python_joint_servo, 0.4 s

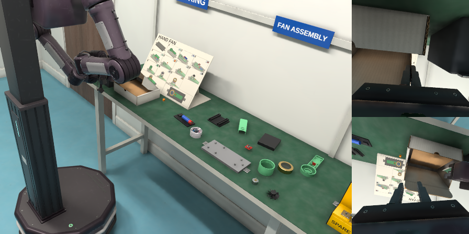R joints 10 31 -94 108 81 -39 -1, 357 -69 185, 84 2 -54, -19 95 -26, 34. L joints 0 14 -71 64 67 -1 40, 442 97 99, 98 2 -18, -3 100 -2, 2. Torso joints 891. Base. Camera -482 -1191 829, 62 58 -53, 72 -69 9
right.servo_j([0.167, 0.542, -1.644, 1.885, 1.410, -0.686, -0.009])
right.gripper.move(0.034)
left.servo_j([0.008, 0.253, -1.238, 1.115, 1.169, -0.014, 0.704])
left.gripper.move(0.002)
torso.move(0.891)
base.move(0.000, 0.000, 0.000)

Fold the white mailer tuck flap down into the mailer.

right.servo_j([0.093, 0.519, -1.494, 2.017, 1.383, -0.797, -0.459])
left.servo_j([0.008, 0.253, -1.238, 1.117, 1.173, -0.012, 0.704])
left.gripper.move(0.000)
torso.move(0.890)
